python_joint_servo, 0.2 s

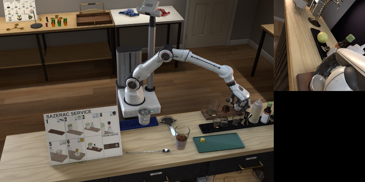R joints -62 34 72 -26 44 11, 434 677 46, 0 -1 -100, 68 74 0, 40, tips 21 33 176, 34 93 177, 9 94 178, -14 61 79, -31 60 72. Torso joints 578. Base. Camera 1838 -347 1305, -80 17 -58, 20 98 0
arm.servo_j([-1.084, 0.600, 1.260, -0.454, 0.777, 0.200])
arm.gripper.move(0.040)
arm.move_thumb(0.021, 0.033, 0.176)
arm.move_index(0.034, 0.093, 0.177)
arm.move_middle(0.009, 0.094, 0.178)
arm.move_ring(-0.014, 0.061, 0.079)
arm.move_little(-0.031, 0.060, 0.072)
torso.move(0.578)
base.move(0.000, 0.000, 0.000)

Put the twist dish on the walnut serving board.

arm.servo_j([-1.082, 0.602, 1.275, -0.453, 0.757, 0.211])
arm.gripper.move(0.025)
arm.move_thumb(0.021, 0.043, 0.174)
arm.move_index(0.032, 0.090, 0.176)
arm.move_middle(0.009, 0.088, 0.176)
arm.move_little(-0.030, 0.059, 0.073)
